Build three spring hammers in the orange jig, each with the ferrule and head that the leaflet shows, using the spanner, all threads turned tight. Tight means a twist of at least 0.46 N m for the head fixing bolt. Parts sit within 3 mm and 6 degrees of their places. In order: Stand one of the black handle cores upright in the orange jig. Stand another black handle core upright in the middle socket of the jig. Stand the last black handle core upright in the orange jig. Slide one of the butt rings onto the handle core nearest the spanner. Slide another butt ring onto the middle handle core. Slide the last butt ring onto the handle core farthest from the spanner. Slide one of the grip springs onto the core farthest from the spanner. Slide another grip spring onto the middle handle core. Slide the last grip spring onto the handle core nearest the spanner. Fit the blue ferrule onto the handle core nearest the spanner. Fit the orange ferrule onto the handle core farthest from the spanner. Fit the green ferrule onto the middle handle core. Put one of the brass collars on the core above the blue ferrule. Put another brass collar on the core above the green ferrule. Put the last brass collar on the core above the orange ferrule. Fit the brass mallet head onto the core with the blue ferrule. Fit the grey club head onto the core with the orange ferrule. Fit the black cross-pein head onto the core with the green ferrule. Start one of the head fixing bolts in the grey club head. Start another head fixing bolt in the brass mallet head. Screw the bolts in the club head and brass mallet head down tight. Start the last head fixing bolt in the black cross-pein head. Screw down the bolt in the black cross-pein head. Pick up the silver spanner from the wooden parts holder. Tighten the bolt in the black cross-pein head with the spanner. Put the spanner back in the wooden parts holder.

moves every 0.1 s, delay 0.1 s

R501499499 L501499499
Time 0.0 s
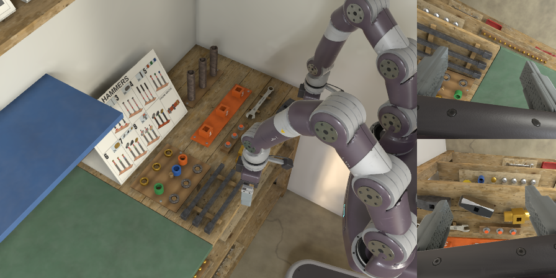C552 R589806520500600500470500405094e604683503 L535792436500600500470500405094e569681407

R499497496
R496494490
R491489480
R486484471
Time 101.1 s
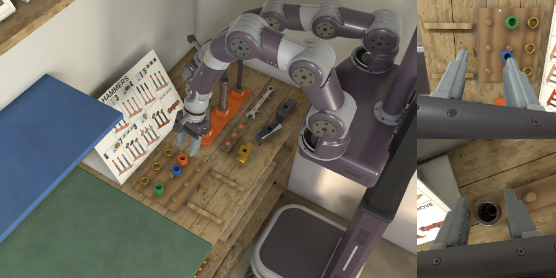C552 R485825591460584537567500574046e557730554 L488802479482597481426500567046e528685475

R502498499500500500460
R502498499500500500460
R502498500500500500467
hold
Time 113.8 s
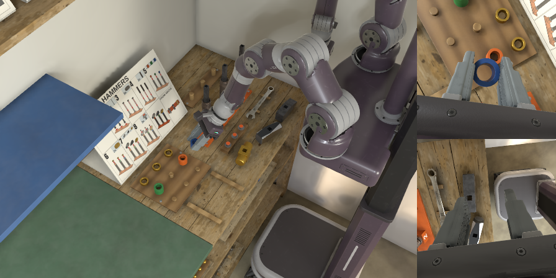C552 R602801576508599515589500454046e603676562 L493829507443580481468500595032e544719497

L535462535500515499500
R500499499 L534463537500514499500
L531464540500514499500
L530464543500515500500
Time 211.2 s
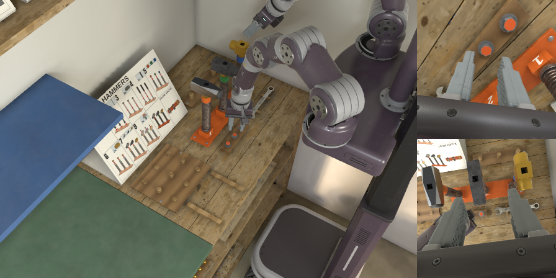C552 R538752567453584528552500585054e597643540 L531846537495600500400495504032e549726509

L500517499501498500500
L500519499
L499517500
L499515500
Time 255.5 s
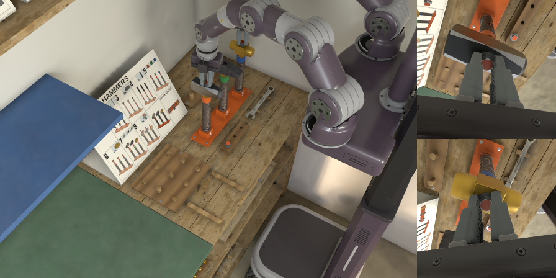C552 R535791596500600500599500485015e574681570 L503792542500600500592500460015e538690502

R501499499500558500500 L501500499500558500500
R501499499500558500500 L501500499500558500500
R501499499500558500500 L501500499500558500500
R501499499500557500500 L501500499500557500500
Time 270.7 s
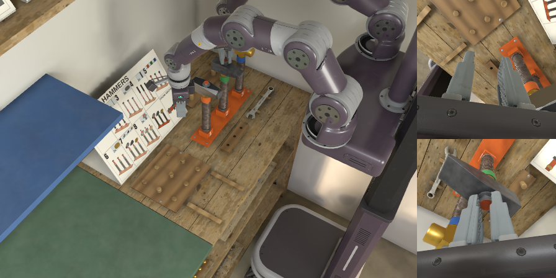C552 R519790569500600500400500490015e563681554 L483790508500600500487500599032e526684482

R502501499501560500500
R502501499500560499500
R501501499500560500500
R501501499500560500500
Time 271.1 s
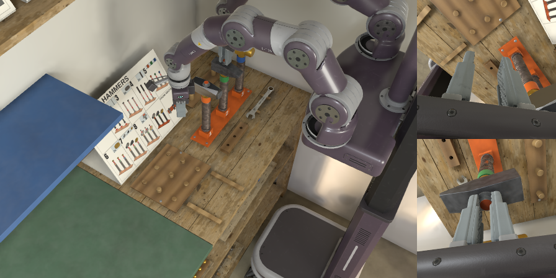C552 R519790569500600500428500570015e563681554 L483790508500600500487500599032e526684482

R501501499500561500500
R501500499500556500500
R501498499500537500500
R501496499
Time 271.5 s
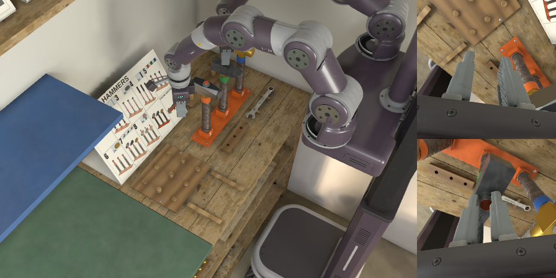C552 R519790569499600500502500600015e563681554 L483790508500600500487500599032e526684482

hold
hold
hold
R501496500500501500510
R501496500
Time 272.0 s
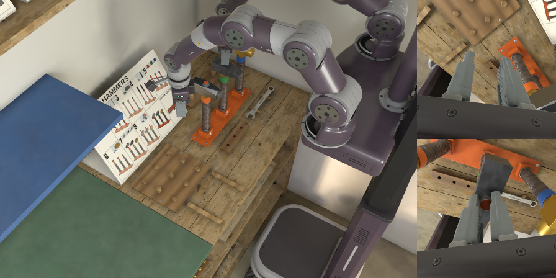C552 R519790569500600500507500600015e563681554 L483790508500600500487500599032e526684482

R501496500500500500500
hold
R502500500500487500500
R502500501500463500500
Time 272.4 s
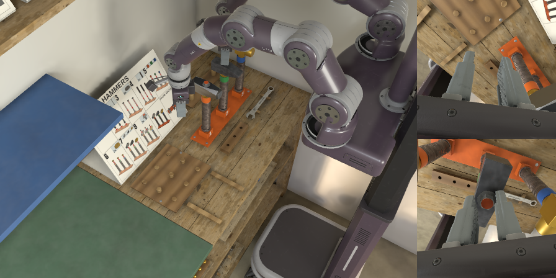C552 R519789569500600500508500600025e563680554 L483790508500600500487500599032e526684482

R502500501500446500500
R502500500500441500500
R501499499500441500500
R501499499499439500500
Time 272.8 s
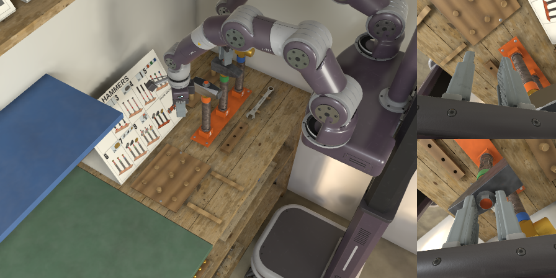C552 R519789569500600500444500583025e563680554 L483790508500600500487500599032e526684482

R501499500499440500500
R501500500500441500500
R501499500500441500500
R501499500500439500500
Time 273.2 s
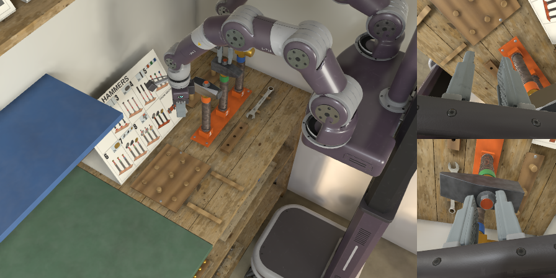C552 R519789569500600500400500509025e563681554 L483790508500600500487500599032e526684482

R502499500500440500500
R502500499499440500500
R501500499499440500500
R501499500500440500500
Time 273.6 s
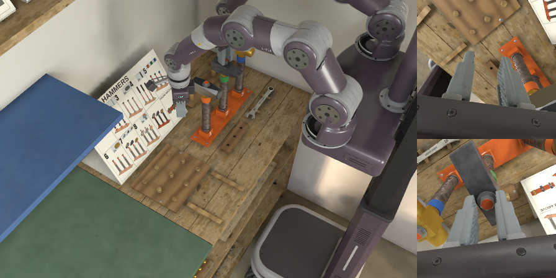C552 R519789569500600500430500428025e563681554 L483790508500600500487500599032e526684482

R501499500500440500500
R501499500500440500500
R501499500500441500500
R501499500500440501500
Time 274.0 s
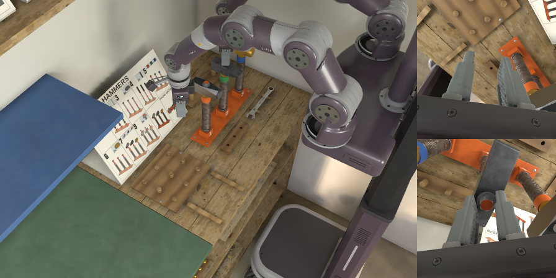C552 R519790569500600500512500401025e563681554 L483790508500600500487500599032e526684482

R501499499499440500500
R502500500500440500500
R502500500500440500500
R502499499500439500500
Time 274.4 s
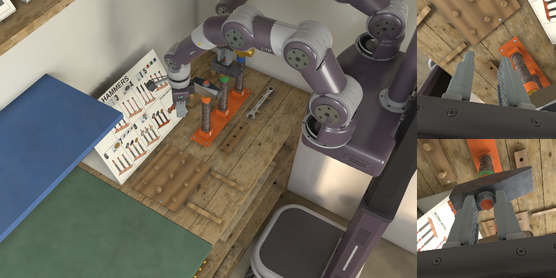C552 R519790569500600500584500446025e563681554 L483790508500600500487500599032e526684482

R501499499499441500500
R501500500499441500500
R501500500500440501500
R501499500500440501500
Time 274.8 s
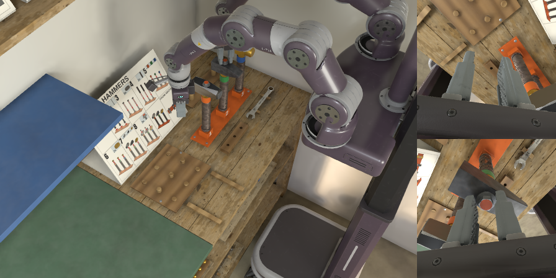C552 R519790569501600500595500532025e563682554 L483790508500600500487500599032e526684482

R501499500500453500496
R502499500500477500500
R502499499500494500496
R501499499500500500496
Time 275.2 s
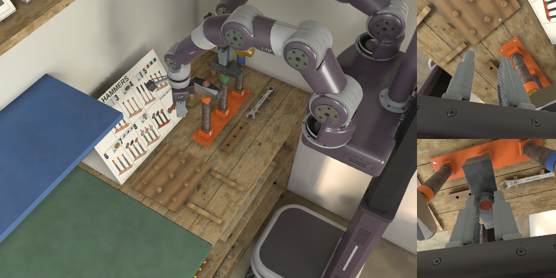C552 R519790569500600500557500582021e564681554 L483790508500600500487500599032e526684482

R501499500500500500496
hold
R501499500500513500496
R501499500500537500500
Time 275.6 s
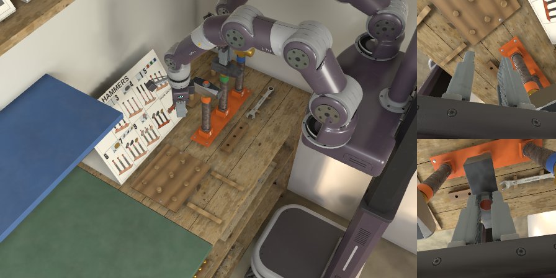C552 R519790569500600500557500583017e564681554 L483790508500600500487500599032e526684482

R501499500500554500500
R501499500501559500500
R501499500501560500500
R502499500501560500500
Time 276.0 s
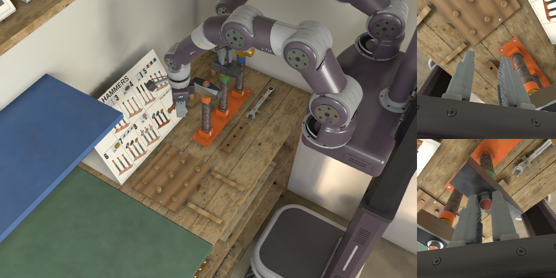C552 R519790569500600500596500529017e564682554 L483790508500600500487500599032e526684482

R502499500500560500500
R501499500500560500500
R501499500500560500500
R501499500501561500500
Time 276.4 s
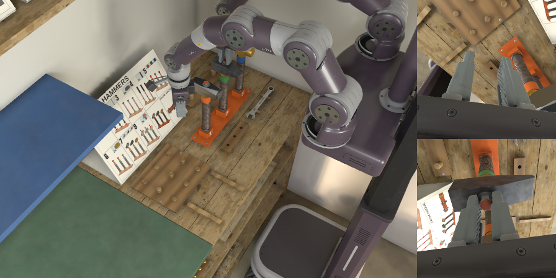C552 R519790569500600500583500444017e564682554 L483790508500600500487500599032e526684482

R502499500501560500500
R502499499500560500500
R501499500500561500500
R501499500500561500500
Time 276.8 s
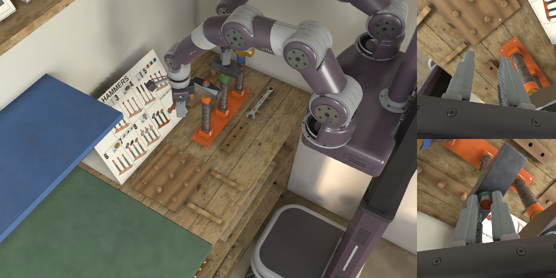C552 R519790569500600500509500400017e564682554 L483790508500600500487500599032e526684482

R502499500500560500500
R502499500501560500500
R501499500501560500500
R501499499500560500500
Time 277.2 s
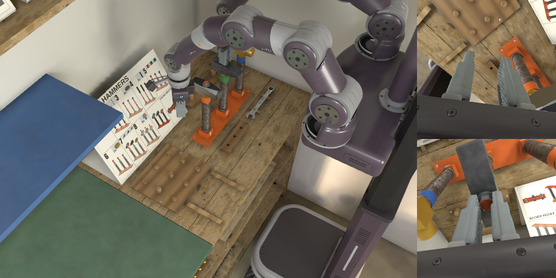C552 R519790569500600500429500430017e564682554 L483790508500600500487500599032e526684482

R502499499500560500500
R502499500500560500500
R501499500500561500500
R501499500500560500500
